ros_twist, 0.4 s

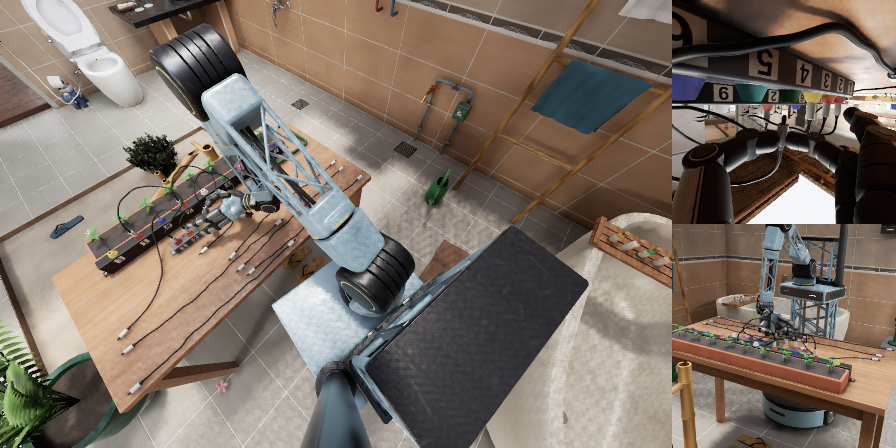R 689 275 93, 59 78 -23, -80 60 -1, 5, tips 0 -18 157, 30 87 179, 0 11 160, -30 89 179. Base. Camera -7 163 830, 39 -30 -87, -61 -79 0

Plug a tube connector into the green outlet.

twist: {linear: {x: 0.000, y: 0.000, z: 0.000}, angular: {x: 0.00, y: 0.00, z: 0.00}}
gripper: {position: 0.000}
thumb: {thumb_x: 0.000, thumb_y: 0.000, thumb_z: 0.000}
index: {index_x: 0.000, index_y: 0.012, index_z: -0.004}
middle: {middle_x: 0.000, middle_y: 0.003, middle_z: 0.003}
ring: {ring_x: 0.000, ring_y: 0.011, ring_z: -0.005}
cmd_vel: {linear: {x: 0.000, y: 0.000}, angular: {z: 0.000}}
